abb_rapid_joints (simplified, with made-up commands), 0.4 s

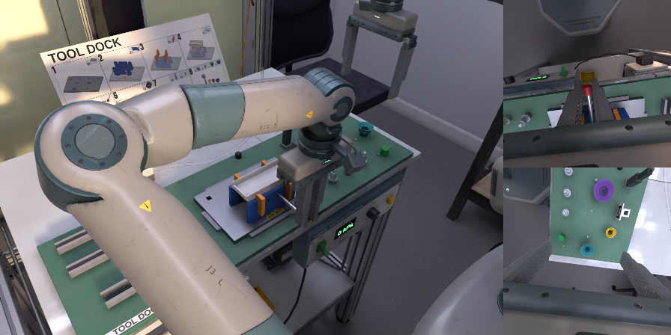R joints 146 42 -125 90 -51 97 -52, 554 -316 1050, 0 0 -100, 100 2 0, 128. L joints 126 18 -94 118 -56 81 -83, 401 4 929, 0 0 -100, -1 100 0, 17. Torso joints 462. Base. Camera 60 400 1485, 60 -46 -65, -60 -80 2
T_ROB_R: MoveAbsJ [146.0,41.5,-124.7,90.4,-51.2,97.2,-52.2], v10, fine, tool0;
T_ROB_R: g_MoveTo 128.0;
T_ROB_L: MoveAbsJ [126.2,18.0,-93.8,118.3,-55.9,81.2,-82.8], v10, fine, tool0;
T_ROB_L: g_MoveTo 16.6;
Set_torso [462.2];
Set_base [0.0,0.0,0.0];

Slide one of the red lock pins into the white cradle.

T_ROB_L: MoveAbsJ [125.5,18.1,-94.1,116.6,-56.5,82.1,-84.3], v30, fine, tool0;
T_ROB_L: g_MoveTo 0.2;
Set_base [-0.1,0.1,0.0];
